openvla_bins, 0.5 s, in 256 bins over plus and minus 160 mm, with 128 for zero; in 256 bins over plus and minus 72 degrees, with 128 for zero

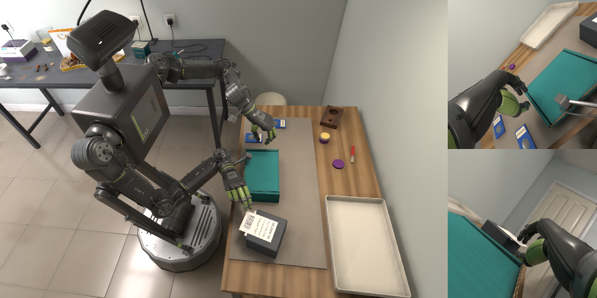R 81 206 968, 31 95 -5, 13 -10 -99, 24, tips 15 27 124, 24 66 125, 6 66 125, -10 40 66, -22 39 60. L 156 -38 1077, 10 65 75, -93 -21 31, 21, tips 15 -29 124, 24 -65 126, 6 -65 125, -10 -41 65, -22 -40 58. Base. Camera 1764, -9 -64 -76

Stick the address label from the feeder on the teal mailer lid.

134 146 112 128 128 128 14 128 133 128 128 122 128 128 121 128 128 128 128 128 128 128 128 128 128 128 128 128 57 128 128 128 128 128 128 128 128 128 128 128 129 128 128 129 128 128 128
